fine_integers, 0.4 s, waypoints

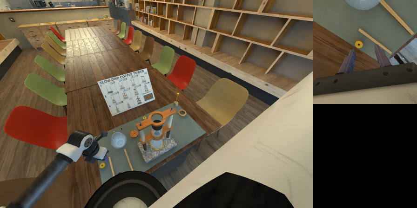R 556 105 837, 0 0 -100, -68 -74 0, 48. Base. Head -32 46. Camera 238 -42 1464, 59 -37 -72, -53 -85 0
55647,10478,83676,29239,-11405,-42,4766,0,0,0,-5572,8056

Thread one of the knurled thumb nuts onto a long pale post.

56328,13250,77459,29988,-9320,-30,4766,-7,-6,0,-5570,8056
